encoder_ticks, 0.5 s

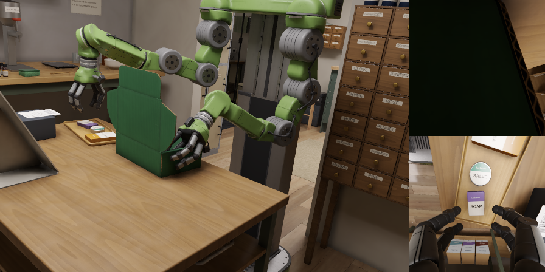R joints 21 11 83 16 49 -139 27, 546 -394 944, 0 -8 -100, 100 7 0, 56, tips 19 -36 147, 18 36 146, -18 36 147, -18 -36 147. L joints -18 -14 31 102 -1 -78 -55, 601 121 903, 83 10 -55, -1 99 17, 4, tips 19 9 144, 18 -11 145, -18 -9 144, -18 11 145. Torso joints 657. Base. Camera 1289 774 1277, -75 -60 -30, -64 76 9
2284,2171,2996,2230,2600,470,2354,56,19,-36,147,18,36,146,-18,36,147,-18,-36,147,1843,1888,2397,3207,2040,1158,1419,4,19,9,144,18,-11,145,-18,-9,144,-18,11,145,657,0,0,2048

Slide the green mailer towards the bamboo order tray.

2284,2170,2997,2230,2600,470,2354,57,19,-36,147,18,36,146,-18,36,147,-18,-36,147,1843,1888,2397,3208,2041,1157,1419,13,19,14,144,18,-16,145,-18,-14,144,-18,16,145,657,0,0,2048
